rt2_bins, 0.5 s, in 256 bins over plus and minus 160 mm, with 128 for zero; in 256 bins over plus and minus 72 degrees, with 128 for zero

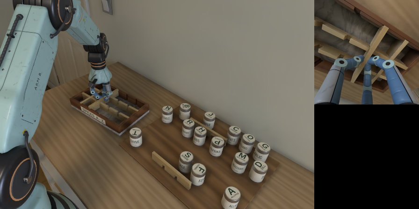R 436 357 54, -2 -3 -100, -13 99 -2, 3, tips 0 -14 146, 6 5 145, -4 5 145. Base. Camera 26 -410 678, 54 57 -62, 73 -69 1

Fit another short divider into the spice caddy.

0 128 128 125 128 128 128 207 128 128 128 128 128 128 128 128 128 128 128 128
